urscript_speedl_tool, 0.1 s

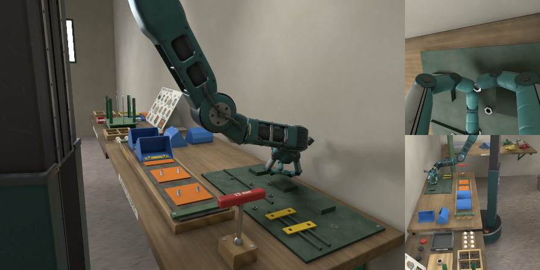R 292 352 857, 8 88 47, -14 47 -87, 9, tips 0 -6 135, 14 8 136, -14 8 136. Base. Camera 1242, 1 26 97, 100 -4 0

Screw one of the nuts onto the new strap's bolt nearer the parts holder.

speedl(in_tool([-0.152, 0.054, -0.096, 0.34, -0.32, -0.42]), a=5)
rq_move(255)
set_thumb([0.000, 0.000, 0.000])
set_index([0.000, 0.000, 0.000])
set_middle([0.000, 0.000, 0.000])
set_base([0.000, 0.000, 0.00])
